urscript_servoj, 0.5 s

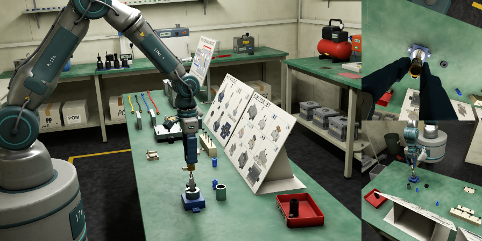R joints -15 32 110 0 37 8, 523 134 170, -1 -1 -100, -14 99 0, 27. Torso joints 247. Base. Camera 475 -1077 684, 2 95 -30, 100 -4 -7
servoj([-0.2675, 0.5648, 1.9275, -0.0067, 0.6526, 0.1325])
rq_move(179)
set_torso([0.247])
set_base([0.000, 0.000, 0.0000])

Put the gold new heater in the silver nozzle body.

servoj([-0.2674, 0.6370, 1.9327, -0.0077, 0.5758, 0.1332])
rq_move(213)
set_base([0.000, 0.000, 0.0001])
